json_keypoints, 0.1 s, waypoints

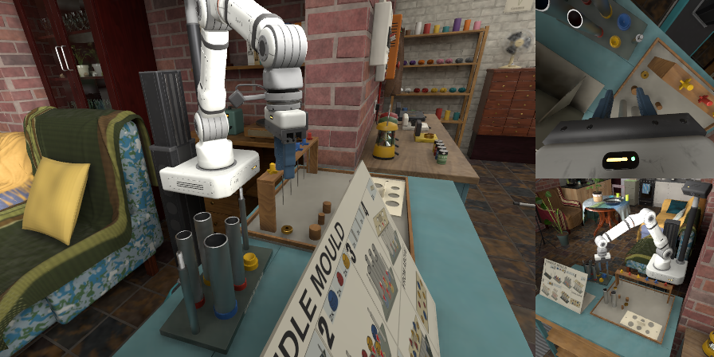R 490 -363 222, 0 0 -100, -63 78 0, 41. Base. Camera 667 -841 416, -38 84 -39, 92 40 -5
{"arm": {"points": [489.6, -363.0, 341.7, 509.1, -386.9, 221.7, 470.3, -339.3, 221.7]}, "base": [0.0, 0.0, 0.000]}

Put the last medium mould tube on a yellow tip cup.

{"arm": {"points": [551.2, -321.0, 350.5, 570.5, -344.7, 230.5, 531.9, -297.0, 230.5]}, "base": [0.2, 0.0, 0.000]}
